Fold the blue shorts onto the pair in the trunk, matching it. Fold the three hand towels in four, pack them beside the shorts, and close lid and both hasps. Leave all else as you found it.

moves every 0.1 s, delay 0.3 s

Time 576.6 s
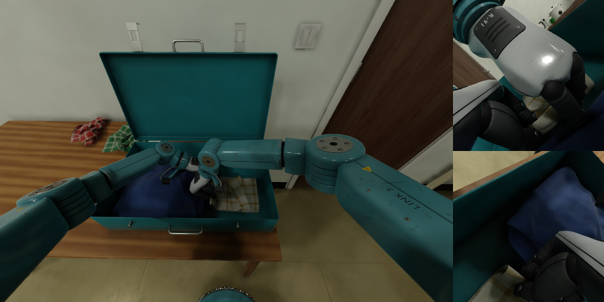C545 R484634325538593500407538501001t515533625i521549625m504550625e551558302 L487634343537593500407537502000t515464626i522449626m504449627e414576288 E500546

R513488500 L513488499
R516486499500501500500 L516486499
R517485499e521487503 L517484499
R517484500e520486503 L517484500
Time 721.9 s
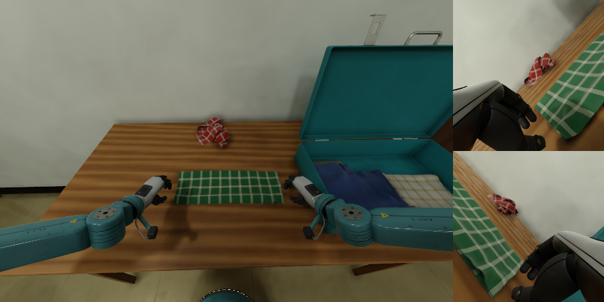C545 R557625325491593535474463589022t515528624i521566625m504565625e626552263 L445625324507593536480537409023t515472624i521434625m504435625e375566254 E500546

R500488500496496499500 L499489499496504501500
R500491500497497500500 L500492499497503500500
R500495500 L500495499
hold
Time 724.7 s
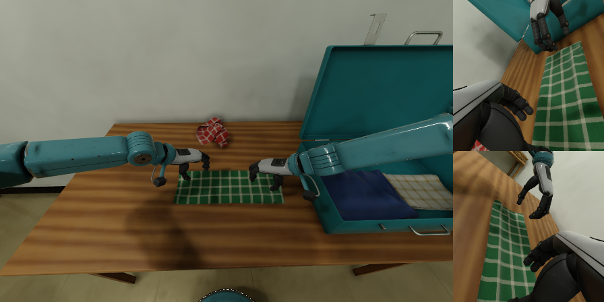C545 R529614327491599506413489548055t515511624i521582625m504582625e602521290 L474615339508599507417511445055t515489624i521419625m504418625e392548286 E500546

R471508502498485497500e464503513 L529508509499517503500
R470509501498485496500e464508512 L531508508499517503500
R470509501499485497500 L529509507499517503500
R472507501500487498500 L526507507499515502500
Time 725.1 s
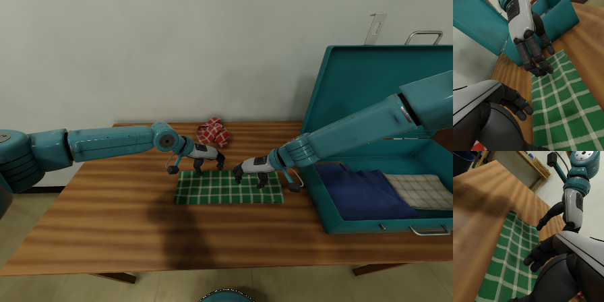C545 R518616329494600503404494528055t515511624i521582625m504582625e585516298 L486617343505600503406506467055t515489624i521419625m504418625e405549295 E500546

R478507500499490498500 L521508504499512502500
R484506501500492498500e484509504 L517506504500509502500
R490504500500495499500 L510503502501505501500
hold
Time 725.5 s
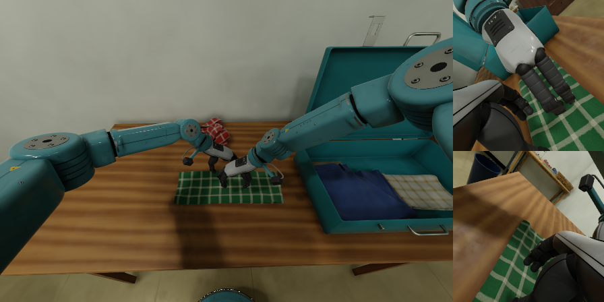C545 R506621329499600500400499507055t515511624i521582625m504582625e570521302 L498621346501600500400501491055t515489624i521419625m504418625e422556300 E500546

hold
L499500500500500500500
L500501500
hold
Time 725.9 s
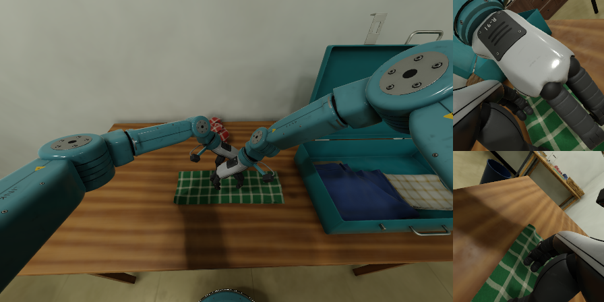C545 R501622329501600500400501499055t515511624i521582625m504582625e565522303 L502622347500600500400500499055t515489624i521419625m504418625e429556301 E500546

R501507500 L500507500
R502517500 L499517500
R502524500e506526503 L499524500
R502526500500500501500 L499525500
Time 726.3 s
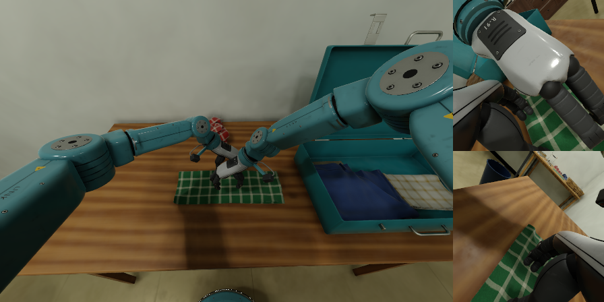C545 R501622329501600500400501499055t515511624i521582625m504582625e565522303 L502622347500600500400500499055t515489624i521419625m504418625e430557301 E500546

R502518500 L499518500
R501508500
hold
hold
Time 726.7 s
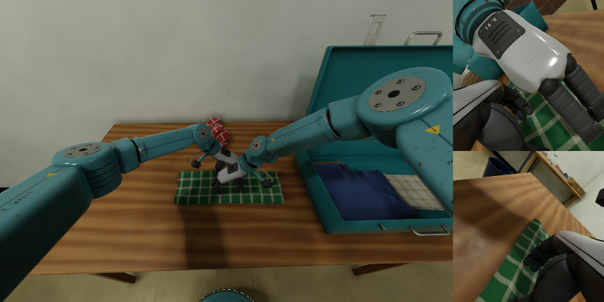C545 R502631329500600500400500499055t515511624i521582625m504582625e567532304 L502631347500600500400500499055t515489624i521419625m504418625e432562300 E500546

L500500500
R500501500 L500501500
R500502500 L500503500
R500503500 L500504500
L500503500
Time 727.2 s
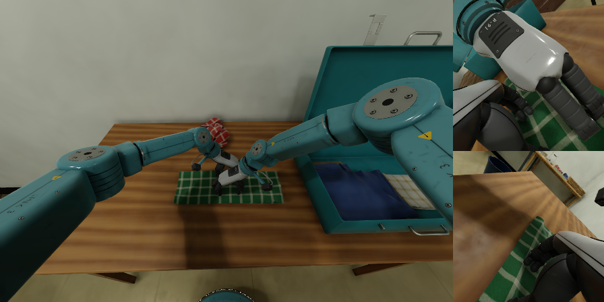C545 R502633329500600500400500499055t515511624i521582625m504582625e567534304 L502633347500600500400500499055t515489624i521419625m504418625e433563299 E500546

R500502500 L500503500
R500503500 L500504500
Rt500501500 Lt500499500
Li500499501
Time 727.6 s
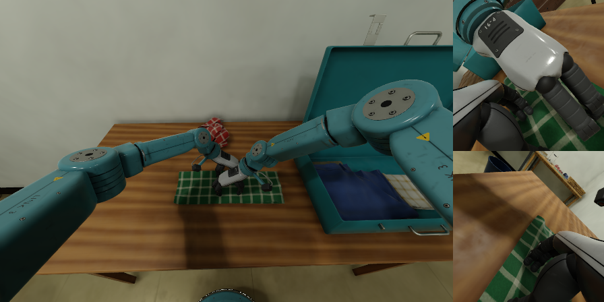C545 R502633329500600500400500499055t515511624i521582625m504582625e567534304 L502634347500600500400500499055t515489624i521419625m504418625e433564299 E500546

hold
R500503500 Li500498501m500499501
Rm500501501 L499504500i500498500
hold
Rt500502500i499501500 Li500497500
Rt500504500i500498500m500498500 Lt500496500i500502500m500503501
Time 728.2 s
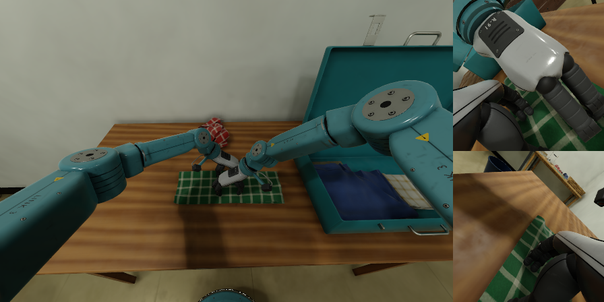C545 R502633329500600500400500499055t515511624i521581625m504581625e567535305 L502634347500600500400500499055t515489624i521419626m504418625e434564300 E500546

Rt500506500i500495500m500495500 Lt500495500i500505500m500505500
hold
Ri500495500m500495500 L499504500t500495500i500505500m500506500
Rt500505500i500495500m500495500 Li500506500m500505500
R501502500i500495500m500495500 Lt500496500m500505500
Rt500504500i500495500m500495500 Lt500496500i500506500m500505500
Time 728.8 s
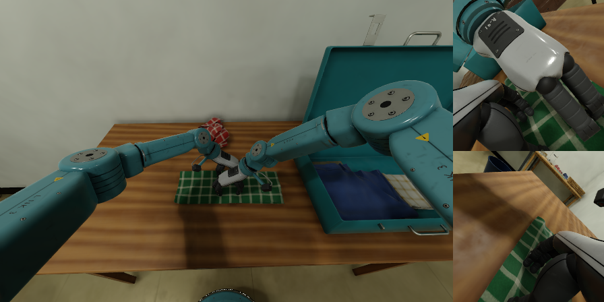C545 R502633329499600500400499499049t515514624i521578625m504578625e567535305 L502634347501600500400501499049t515486625i521422626m504421625e433564299 E500546

R500503500t500505500i500495500m500495500 Lt500495500i500506500m500505500
R500503500i500495500m500495500 Li500506500m500505500
Rt500505500i500495500m500495500 Lt500495500i500506500m500505500
Rt500505500i500495500m500495500 Lt500495500i500507500m500505500
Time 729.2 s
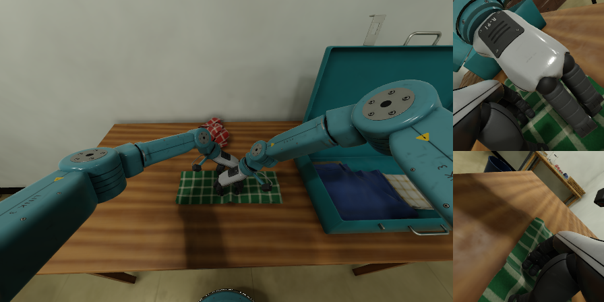C545 R502633329500600500400500499041t515517624i521573625m504573625e567534305 L502633347501600500400501499041t515483625i521426626m504427625e434564299 E500546

Rt500505500i500495500m500495500 Lt500495500i500507500m500505500
Rt500505500i500494500m500495500 Lt500495500i500507500m500505500
Rt500506500i500494500m500495500 Lt500494500i500507500m500505500
Rt500506500i500494500m500495500 L498504500t500494500i500507499m500505500
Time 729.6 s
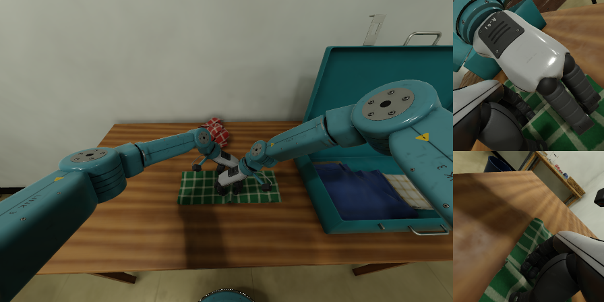C545 R502633329500600500400500499032t515520625i521568626m504567625e567535305 L502633347501600500400501499031t515478625i521432626m504433625e434564299 E500546

Rt500506500i500494500m500495500 Lt500494500i500508499m500505500
R500502500t500507500i500494500m500495500 Lt500494500i500508499m500505500
Rt500507500i500493500m500495500 Lt500494500m500505500
R500503500t500508499i500493499m500495499 Lt500493500i500506500m500505500
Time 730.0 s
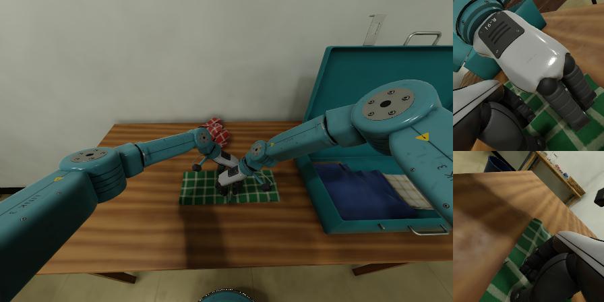C545 R502633329500600500400500499022t515525625i521562626m504562625e567534305 L502633347501600500400501499018t515472625i521439626m504439625e434564300 E500546

Rt500508499i500492499m500494500 Lt500493499i500506499m500505500
Rt501508499i500492499m500495500 L499503500t500492499i500506499m500505500
Rm500495500 Lt500492499i500506498m500505500
Rt501506500i500495499m500494500 L499504500t500497500m500505500
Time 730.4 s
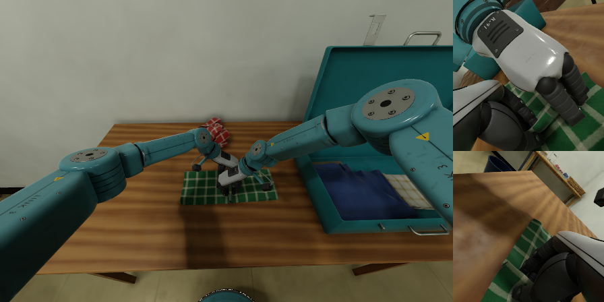C545 R502633329500600500400500499011t515530625i521556626m504556625e567534305 L502633347500600500400500499007t515467625i521446626m504445625e434564300 E500546

Rt501505499m500498499 L499504500t500495498i500503499m500501499
Rt502510497i499494498m500496498 Lt501490497i499506498m500503498
Rt502514496i498491497m501495498 Lt501485495i499508497m500504497
R501503499m501495498 Lt501485496
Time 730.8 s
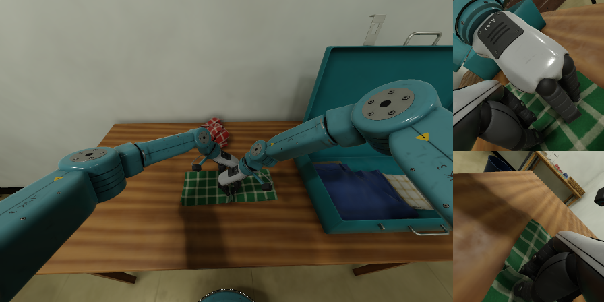C545 R502633329500600500400500499001t514533625i522549625m504551626e567534305 L502633347500600500400500499001t515465626i522449626m504449626e434564300 E500546

hold
hold
hold
hold
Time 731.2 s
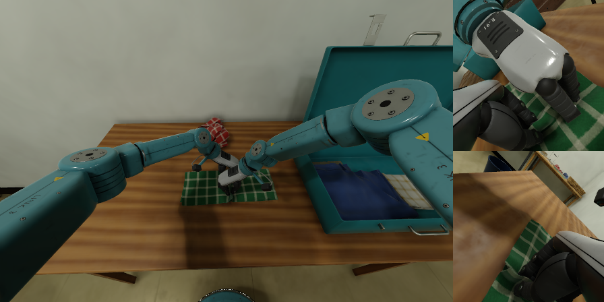C545 R502633329500600500400500499001t514534625i521548625m504550626e567534305 L502633347500600500400500499000t515465625i522450626m504449625e434564299 E500546

hold
R501504499
hold
R501503499
hold
hold
hold
R501504499
hold
R501503499
hold
hold
hold
hold
R501504499
hold
R501503499
hold
hold
hold
hold
R501504499
hold
R501503499
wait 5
R501498499 L500498500
R500492499500499500500 L500492500
R499484500500499500500e504489499 L500484500500499500500
R498478499e506485498 L500477500
R499475500e506484498 L500475500
R499476500499499500500e506484497 L501475500
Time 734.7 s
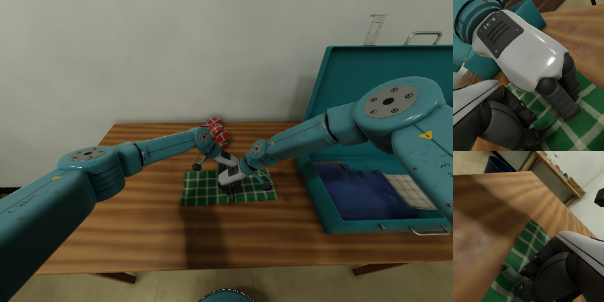C545 R502632329500600500400500499001t514534625i520548625m505551626e567533304 L502632347500600500400500499000t515464625i522449626m504449625e433563299 E500546

R499476500e507486497 L501476500
R499475499e506486497 L500476500500499499500
R499475500500499500500e508486496 L500475500
R499476499 L500475500
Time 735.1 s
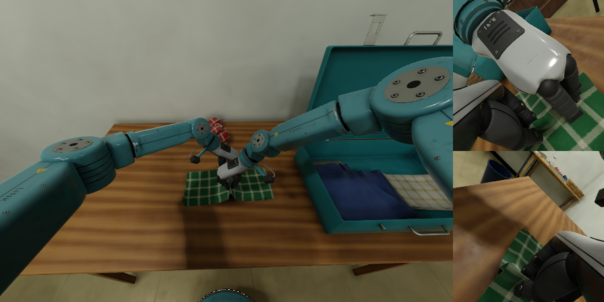C545 R501622329500600500400500498001t514534625i520548625m505550626e570526303 L502622347500600500400500498000t515464625i522449626m504449625e429557301 E500546

R500477499 L500476500499500500500
R500475499 L500475500
R500475498 L500475498
R500476497 L500476498e496484501
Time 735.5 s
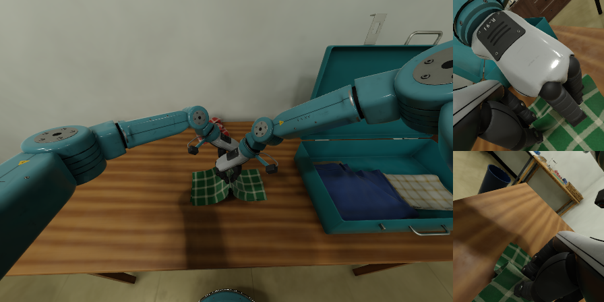C545 R501611329500600500400500497001t514534625i520548625m505550626e573520302 L502611347501600500400501497000t515464625i522449626m504449625e426552302 E500546

R500476498 L500476498
R500476498 L500476498
R500476497 L500475497
R500475497 L500476497
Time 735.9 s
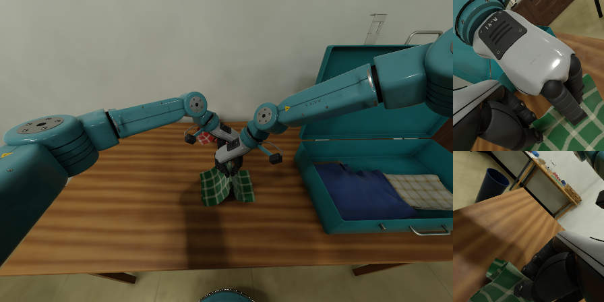C545 R501601328500600500400500497001t514534625i520548625m505550626e574512299 L502601346501600500400501497000t515464625i522449626m504449625e425546302 E500546

R500475497 L500475497
R500476497 L500476497
R500476498 L500476498
R500476498 L500476498e500484500
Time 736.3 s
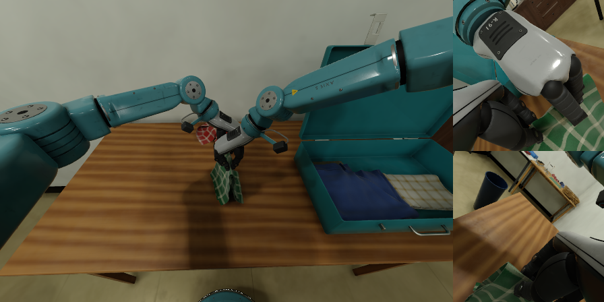C545 R501590327500600500400500497001t514534625i520548625m505550626e575505296 L502590345501600500400501497000t515464625i522449626m504449625e423541302 E500546

R500475498 L501475498
R500475498 L500475498
R500476498 L500476498
R500476498 L500475498
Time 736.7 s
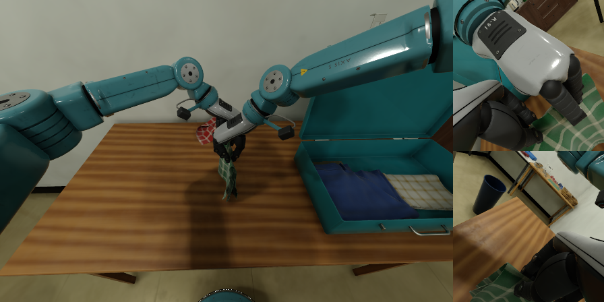C545 R501580326500600500400500497001t514534625i520548625m505550626e576499292 L502580344501600500400501497000t515464625i522449626m504449625e422535302 E500546

R500476498 L500476498
R500475498 L500476498
R500478498 L500478498
R500481498 L500481498
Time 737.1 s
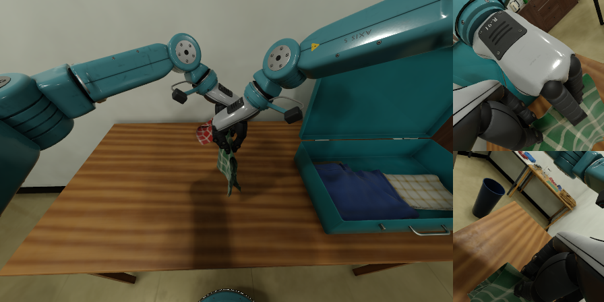C545 R501570325500600500400500497001t514534625i520548625m505550626e577494289 L502570343501600499400501497000t515464625i522449626m504449625e422530302 E500546

R500485499 L501485499
R500489499 L500489499e502489499
R500494499 L500494500e501493499
hold
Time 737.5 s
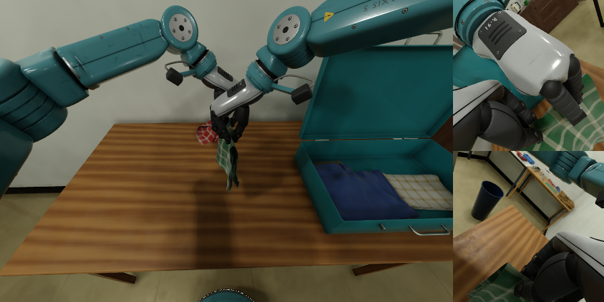C545 R501560324500600500400500497001t514534625i520548625m505550626e577489285 L502560342501600500400501497000t515464625i522449626m504449625e423526302 E500546

hold
hold
hold
hold
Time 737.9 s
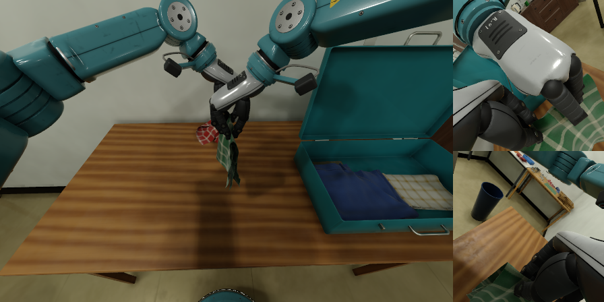C545 R501557324500600500400500497001t514534625i520548625m505550626e577488285 L502558342501600499400500497000t515464625i522449626m504449625e424523302 E500546

hold
hold
hold
hold
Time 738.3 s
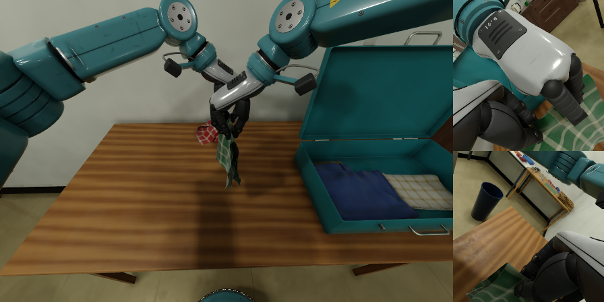C545 R501557324500600500400500497001t514534625i520548625m505550626e577488284 L502558342501600499400501497000t515464625i522449626m504449625e424523302 E500546

B500499500
B500496500
B500490500
B500483500
R502500500 B500476500
B500470500
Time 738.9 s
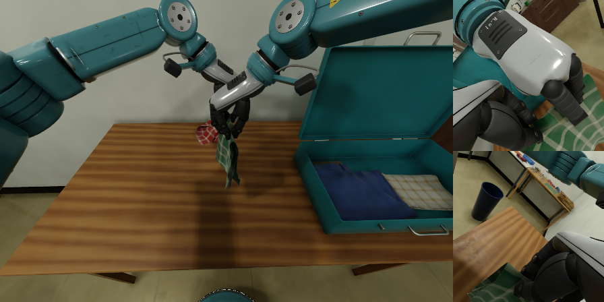C545 R501557324500600500400500497001t514534625i520548625m505550626e577488284 L502558342501600499400501497000t515464625i522449626m504449625e423523301 E500546

B500465500
B499460501
B499455501
B500450500
